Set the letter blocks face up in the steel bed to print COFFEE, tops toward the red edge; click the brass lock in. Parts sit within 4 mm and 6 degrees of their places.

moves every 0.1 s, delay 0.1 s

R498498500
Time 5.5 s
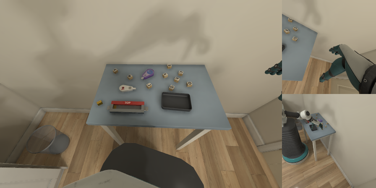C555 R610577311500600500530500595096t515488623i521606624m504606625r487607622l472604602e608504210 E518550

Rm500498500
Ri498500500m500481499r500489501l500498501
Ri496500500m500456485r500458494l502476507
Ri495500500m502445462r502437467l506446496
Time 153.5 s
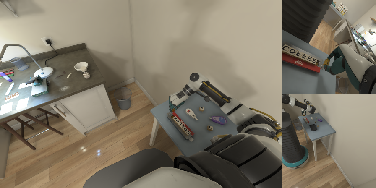C551 R551655344488599494411487456012t515528624i515564625m506545562r490543556l478542551e601598286 E477550

R500514496500495500500
R500511498
R500505499
hold
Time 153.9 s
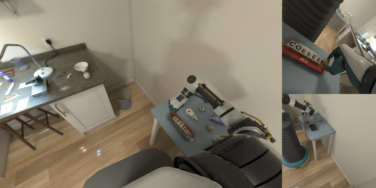C551 R551660341488599492416486448012t515528624i515564625m506545562r490543556l478542551e597604286 E477550

hold
hold
R501502495500500499500
R503505491
R503505491
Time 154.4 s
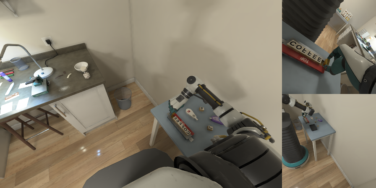C551 R552661341489599492416486448012t515528624i515564625m506545562r490543556l478542551e597604285 E477550

R501503496
R501502500
R501501501500500499500
R500500500502500497500
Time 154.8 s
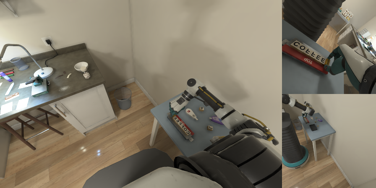C551 R553664339489599492416486448012t515528624i515564625m506545562r490543556l478542551e598604284 E477550

R498501499503500495500
R497502498504500493500
R496503498505500492500
R496502499504500494500
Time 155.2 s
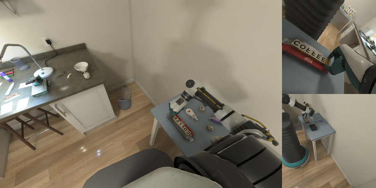C551 R553665339495600496415493447011t515529624i515564625m506545563r490543556l478542551e598605283 E477550

R496501500502500496500
hold
hold
R499499499
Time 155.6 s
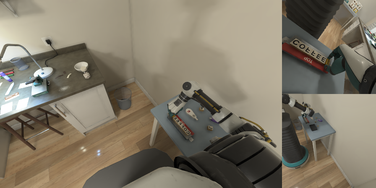C551 R552666339501600499415501447011t515528624i515564625m506545563r490543556l478542551e597607282 E477550

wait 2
Rt501507498i501493498
Rt499500500i500499500
Rt500498500i500502500
Rt500496500i500505500
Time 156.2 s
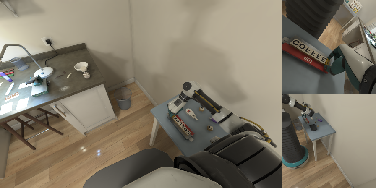C551 R552666339501600499415501447013t515527624i515564625m506545563r490543556l478542551e597607282 E477550

hold
hold
Ri500502500
hold
R499497500
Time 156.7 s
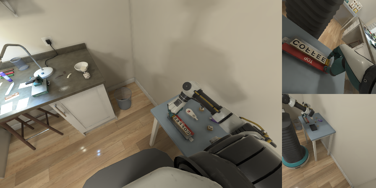C551 R552666339501600499415500447019t514524624i515569625m506545563r490543556l478542551e597607282 E477550

R499494500
R499489501m500499503r500499502l500499501
R498485504501500501500i500501500m500499506r501497503l501498505
R497486505r500498506l500499504
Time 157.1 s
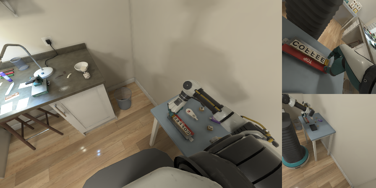C551 R552663339501600499415501447019t514523624i515569625m506545564r490542557l478541551e598605282 E477550

R498491503500500501500m500500506r500499504l501498504
Rm500500502r500500503l501499504
Rm500500502r500500502l501499504
R499499499m500500502r500500502
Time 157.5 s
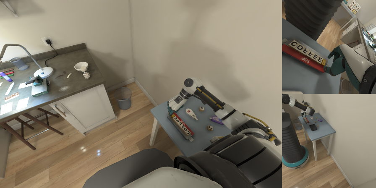C551 R552660341500600500415500447019t514523624i515571625m506544570r490540562l479539557e599603284 E477550

Rr500500502
Rm500500502r500500502l500500501
Rt505501501i500503501m500500502
Rt529515498i500519500m499501516r500497506l500500502
Rt548535485i502548491m498529547r499507534l500499513
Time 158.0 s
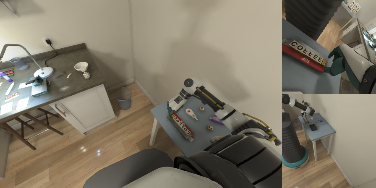C551 R552661341500600500415500447020t518524625i515573626m506544573r490540565l478539560e599603284 E477550

Rt546553468i508558480m498580545r494549554l493522540
Rt520560457i507546477m499600515r494595533l483565536
Rt494550461i509523483m500576486r494592500l479578512
Rt485529478i505509492l487560487
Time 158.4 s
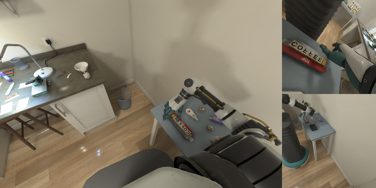C551 R552661340500600500415500447034t571584588i522635606m504631619r485608620l467580605e599603284 E477550

Rt492510493i502500501m500507494l496524485
Rt497494506i494478517m500480512r500495504l500505495
Rt495479513i491445527m500433516r502455518l503479512
Rt484465512i492422520m501404483r505413498l510443512
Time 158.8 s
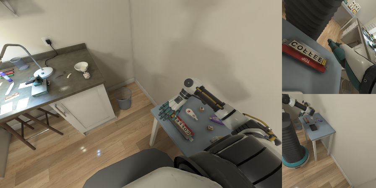C551 R552661340500600500415500447017t558599579i522626613m504635617r483634607l459618589e599603284 E477550

Rt472456503i498432505m502423457r506415460l517424482
Rt472462495i501460497m502464457r505451447l514445459
Ri501487497l510478465
Rt491490496i500498499m500498493
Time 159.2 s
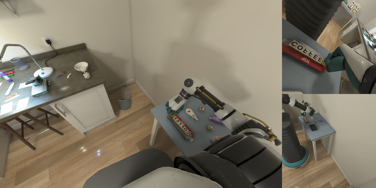C551 R552661340500600500415500447000t530552585i517548625m506544581r490541572l476539569e599603284 E477550

Rt495497497m500500495r500499497l501500494
R499501500t498498499
R499505500t497498498i500498500r500500499
R498508499
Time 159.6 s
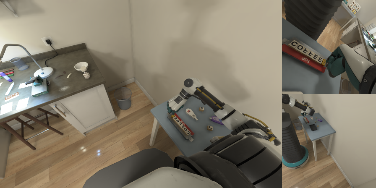C551 R552661341500600500415500447000t523545582i517548624m506543575r490540566l478539560e599603284 E477550

R498510499
R498510499i500501500
R500512499i500501500
R501514499
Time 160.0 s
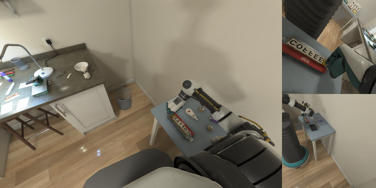C551 R551664341499600500415499447000t521544580i518543623m506543575r490540566l478539559e597607284 E477550

R503515500i499504502
R505516500500501499500i499506503
R507515499i498508504
R508515498i498508503
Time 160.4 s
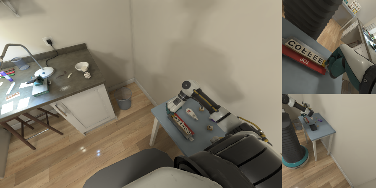C550 R551664341500600500415500447000t521544580i519539621m506543575r490540566l478539559e597608284 E477550

Ri498509503
Ri498510503
R504516497i498511504
R504516497
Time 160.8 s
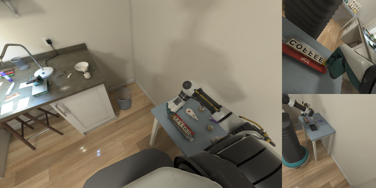C550 R552664341500600501415500447000t520542581i518542622m506543575r490540566l478539559e598607284 E477550

R504514497i498512504
R503505499
R502494500i498515504
R501486500i498515504
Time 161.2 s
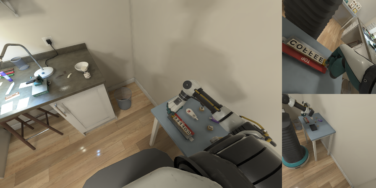C551 R552664341500600500415500448000t521544580i518545624m506543575r490540566l478539559e598606283 E477550

R498478499i498510502
R498469499i500498500
R501463501i501495499
R510462507i501495499
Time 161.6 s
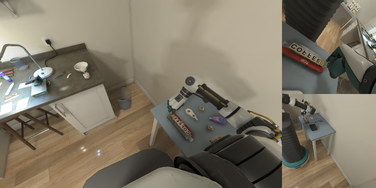C551 R551654340500600500415500448000t521544580i516552626m506543575r490540566l478539559e601599284 E477550

R518466511
R524478515
R525490515
R520498512
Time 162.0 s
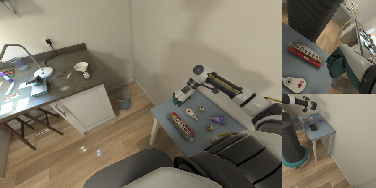C551 R559643345500600500415500448000t521544580i517548625m506543575r490540566l478539559e608584288 E477550

R513499508
R506499503
hold
hold
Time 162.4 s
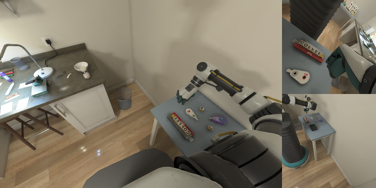C551 R564643348500600500415500448000t521544580i517548625m506543575r490540566l478539559e606585289 E477550

hold
Rt500501502i499503501
Rt499498518i499517504m500501511r500499505l500499501
Rt497481538i500536504m499510531r499501525l501497514
Rt496458540i502545500m498538546r498527550l499510539
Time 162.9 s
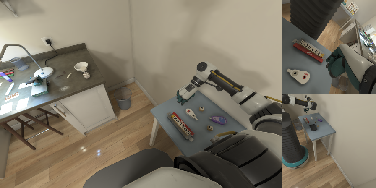C551 R564643348500600500415500448000t520544591i516559627m506543582r490539569l478538560e607585289 E477550

Rt496448524i504539496m498559537r498554549l495543546
Ri504524495m499551518r498563527l493566526
Rt499482498m500525502r500537506l496550505
Rt499494498m500509499r500517498l499526493
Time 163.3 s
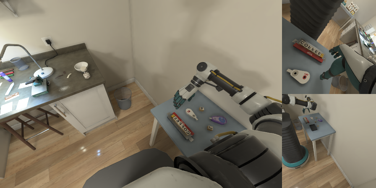C551 R564643348500600500415500448095t515492624i520603625m504601626r487596623l472588608e607585289 E477550

Rr500507499l500509496
Rm500503500
Rt500499500
hold
